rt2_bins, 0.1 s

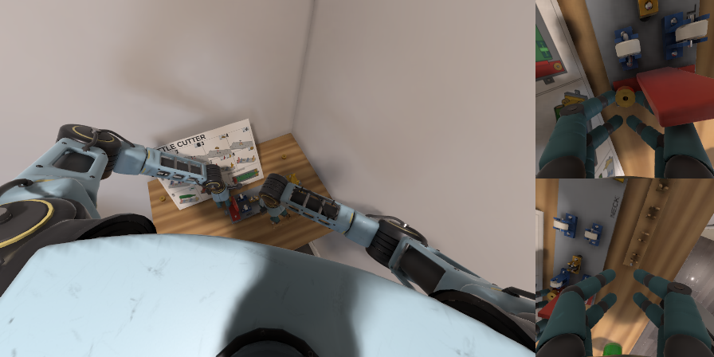R 307 41 130, 0 0 -100, -57 -82 0, 22, tips 19 -19 131, 19 19 131, -19 19 131, -19 -19 131. L 341 263 39, -1 1 -100, -92 -39 1, 21, tips 18 19 131, 19 -18 131, -19 -10 129, -19 10 128. Base. Camera 115 15 804, 44 10 -90, 22 -98 0

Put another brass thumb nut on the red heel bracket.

0 128 128 128 128 128 128 204 128 128 128 128 128 128 128 128 128 128 128 128 128 128 128 128 128 128 242 128 128 128 128 128 128 128 127 129 128 129 128 128 128 128
